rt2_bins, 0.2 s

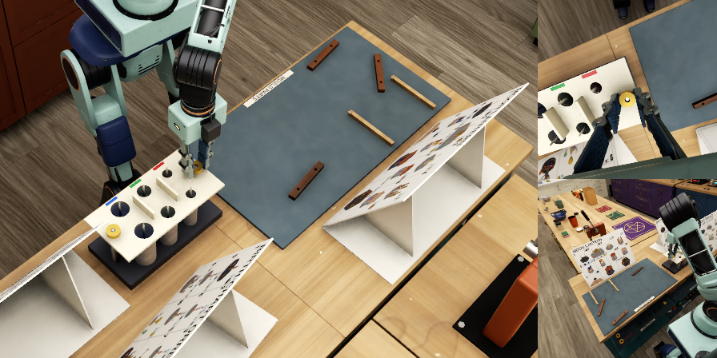R 469 -175 142, 0 0 -100, -4 100 0, 26. Base. Camera 1296 -801 1539, -41 42 -81, 62 78 9

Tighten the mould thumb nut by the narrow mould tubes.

0 128 128 128 128 128 45 220 128 128 128
